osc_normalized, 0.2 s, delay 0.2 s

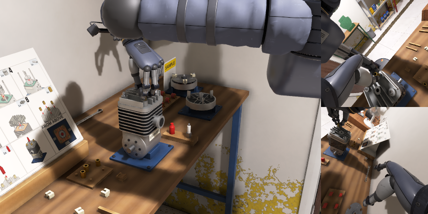R 601 -327 1092, 0 0 -100, 48 88 0, 96, tips 15 -12 123, 24 104 125, 7 106 125, -10 40 66, -21 39 59. L 445 11 1018, 0 0 -100, 84 -54 0, 5, tips 14 -36 125, 25 -56 125, 6 -56 125, -10 -43 56, -22 -42 51. Base. Camera 176 841 1380, 24 -88 -42, -97 -25 -1

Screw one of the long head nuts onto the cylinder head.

[0.000, 0.000, 0.000, 0.000, 0.000, 0.000, -1.00, 0.000, 0.000, 0.000, 0.000, 0.000, 0.000, 0.000, 0.000, 0.000, 0.000, 0.000, 0.000, 0.000, 0.000, 0.000, 0.000, 0.000, 0.000, 0.000, 0.000, 0.000, 0.66, -0.001, 0.021, 0.001, 0.001, -0.024, 0.000, 0.000, -0.025, 0.000, 0.000, 0.000, 0.000, 0.000, 0.000, 0.000, 0.000, 0.000, 0.000]
